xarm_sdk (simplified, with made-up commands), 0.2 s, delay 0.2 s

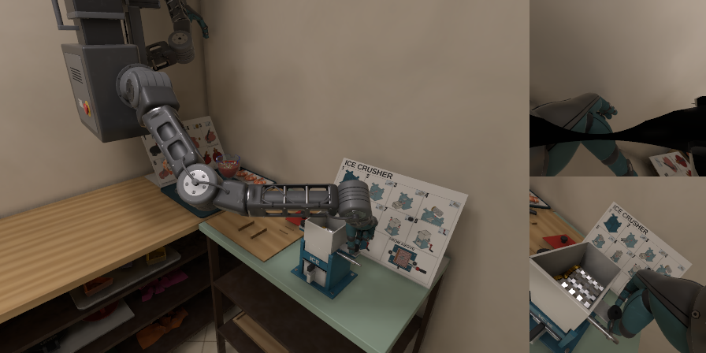R 370 -737 1019, 0 0 -100, 97 22 0, 15, tips 15 26 125, 15 68 125, 7 44 70, -10 41 62. L 532 393 1544, 0 0 -100, -100 0 0, 96, tips 15 12 123, 21 -106 124, 4 -106 125, -13 -107 122. Base. Camera -262 -1113 1551, 57 70 -42, 77 -63 0
right.set_servo_cartesian([369.6, -737.4, 1019.2, 180.0, -0.1, 102.9])
right.set_gripper_position(130)
right.move_thumb(14.6, 26.2, 124.5)
right.move_index(15.3, 68.1, 125.3)
right.move_middle(6.9, 43.6, 69.9)
right.move_ring(-9.8, 41.2, 61.9)
left.set_servo_cartesian([531.8, 393.0, 1543.7, 180.0, 0.0, -90.0])
left.set_gripper_position(850)
left.move_thumb(15.0, 12.0, 123.1)
left.move_index(21.1, -105.6, 124.2)
left.move_middle(4.0, -106.2, 125.3)
left.move_ring(-12.6, -106.9, 121.5)
base.move(0.0, 0.0, 0.0)

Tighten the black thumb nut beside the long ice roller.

right.set_servo_cartesian([369.7, -737.4, 1019.2, 180.0, -0.1, 102.8])
right.set_gripper_position(55)
right.move_thumb(-2.3, 33.4, 124.8)
right.move_index(32.0, 62.2, 125.4)
right.move_ring(-9.8, 41.2, 61.5)
base.move(-0.2, 0.0, 0.0)
